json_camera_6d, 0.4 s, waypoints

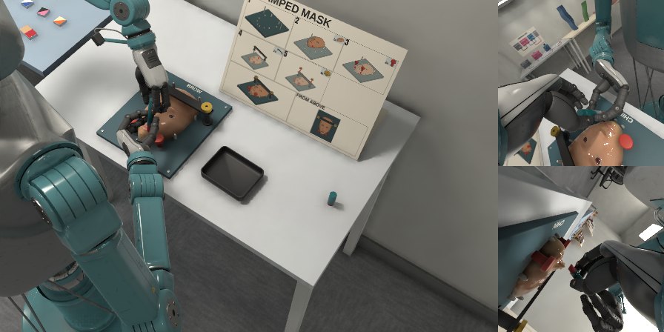R -239 -113 1315, 40 -70 60, -91 -35 20, 10, tips 15 33 124, 24 57 125, 6 59 125. L -229 -146 1288, -13 67 73, -66 -61 45, 23, tips 15 -27 124, 24 -65 125, 7 -66 125. Base. Camera 1154, 2 -54 -84
{"right": {"position": [-0.239, -0.113, 1.315], "rotation": [-0.069, 0.625, 0.777, -0.914, -0.352, 0.202], "gripper": 0.010, "thumb": [0.015, 0.033, 0.124], "index": [0.024, 0.057, 0.125], "middle": [0.006, 0.059, 0.125]}, "left": {"position": [-0.229, -0.146, 1.288], "rotation": [-0.742, 0.421, -0.522, -0.658, -0.607, 0.445], "gripper": 0.023, "thumb": [0.015, -0.027, 0.124], "index": [0.024, -0.065, 0.125], "middle": [0.007, -0.066, 0.125]}, "base": [0.000, 0.000, 0.000]}

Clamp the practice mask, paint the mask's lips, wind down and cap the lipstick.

{"right": {"position": [-0.239, -0.113, 1.315], "rotation": [-0.070, 0.627, 0.776, -0.914, -0.353, 0.202], "gripper": 0.000, "thumb": [0.015, 0.036, 0.124], "index": [0.024, 0.056, 0.125], "middle": [0.006, 0.057, 0.124]}, "left": {"position": [-0.227, -0.146, 1.289], "rotation": [-0.742, 0.421, -0.522, -0.658, -0.607, 0.445], "gripper": 0.012, "thumb": [0.015, -0.034, 0.124], "index": [0.024, -0.060, 0.125], "middle": [0.007, -0.058, 0.125]}, "base": [0.000, 0.000, 0.000]}
